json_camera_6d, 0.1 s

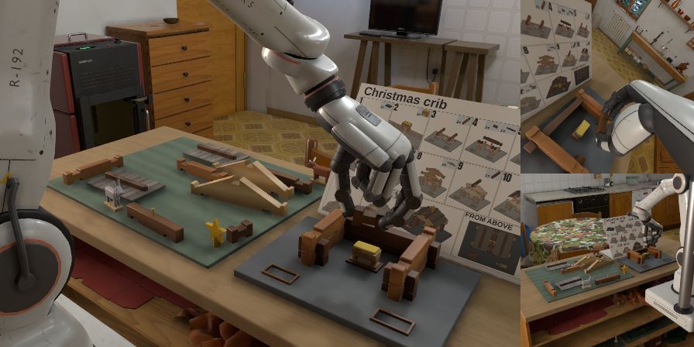R 177 61 792, -1 91 41, 89 19 -40, 44, tips 22 33 176, 33 101 178, 9 96 177, -14 61 79, -31 60 73. Base. Camera 502, 1 -92 -39
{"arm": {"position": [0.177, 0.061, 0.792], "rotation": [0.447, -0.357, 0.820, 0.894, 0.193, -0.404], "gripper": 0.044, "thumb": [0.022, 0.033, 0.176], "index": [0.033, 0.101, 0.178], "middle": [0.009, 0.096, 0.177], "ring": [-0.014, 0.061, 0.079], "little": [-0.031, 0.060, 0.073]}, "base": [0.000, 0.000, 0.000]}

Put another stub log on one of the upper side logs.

{"arm": {"position": [0.210, 0.084, 0.764], "rotation": [0.542, -0.327, 0.774, 0.841, 0.215, -0.497], "gripper": 0.028, "thumb": [0.024, 0.042, 0.174], "index": [0.033, 0.092, 0.176], "middle": [0.009, 0.096, 0.177], "ring": [-0.015, 0.061, 0.079], "little": [-0.031, 0.060, 0.073]}, "base": [0.000, 0.000, 0.000]}
